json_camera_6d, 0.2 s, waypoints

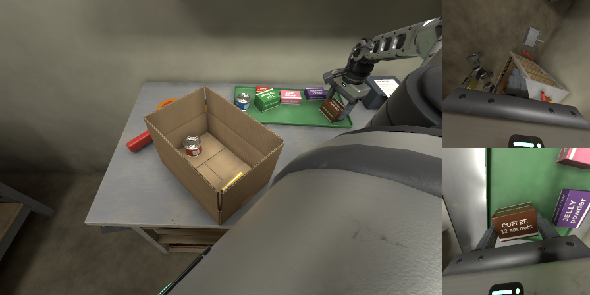R 405 -138 711, 0 60 80, -32 -75 57, 73. L -494 195 162, -6 38 92, -22 -91 36, 0. Base. Head -43 53. Camera 1339, 0 -60 -80
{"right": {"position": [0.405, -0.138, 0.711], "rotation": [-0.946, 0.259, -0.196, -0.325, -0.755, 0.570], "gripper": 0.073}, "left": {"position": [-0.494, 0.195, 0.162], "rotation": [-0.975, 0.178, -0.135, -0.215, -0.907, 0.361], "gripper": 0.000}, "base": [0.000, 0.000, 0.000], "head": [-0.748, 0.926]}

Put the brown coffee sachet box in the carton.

{"right": {"position": [0.404, -0.150, 0.696], "rotation": [-0.946, 0.259, -0.197, -0.325, -0.756, 0.569], "gripper": 0.063}, "left": {"position": [-0.494, 0.195, 0.162], "rotation": [-0.975, 0.178, -0.135, -0.215, -0.907, 0.361], "gripper": 0.000}, "base": [0.000, 0.000, 0.000], "head": [-0.747, 0.926]}
